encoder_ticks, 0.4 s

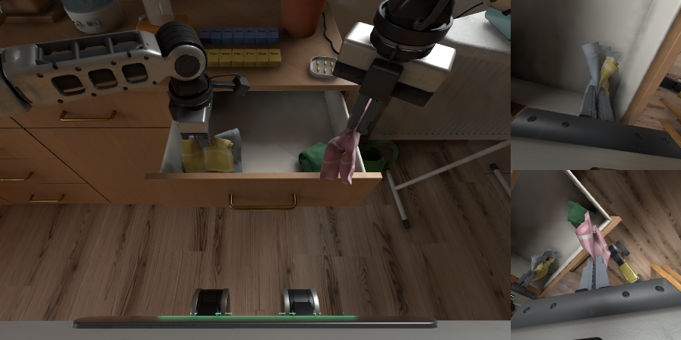R joints 86 46 -75 120 -87 101 -74, 368 -156 927, 1 0 -100, -53 -85 0, 3. L joints 75 31 -88 97 72 -86 -23, 452 109 787, 7 2 -100, -100 -1 -7, 5. Torso joints 335. Base. Head 0 57. Camera 110 0 1195, 54 0 -84, 0 -100 0
3023,2570,1189,3414,1056,3200,1206,3,2896,2405,1051,3157,2870,1075,1790,5,335,0,0,2048,2048,2699

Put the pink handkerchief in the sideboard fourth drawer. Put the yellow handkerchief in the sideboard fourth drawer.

3023,2569,1189,3414,1056,3200,1206,4,2880,2385,1034,3112,2812,1113,1777,0,335,0,0,2048,2048,2699
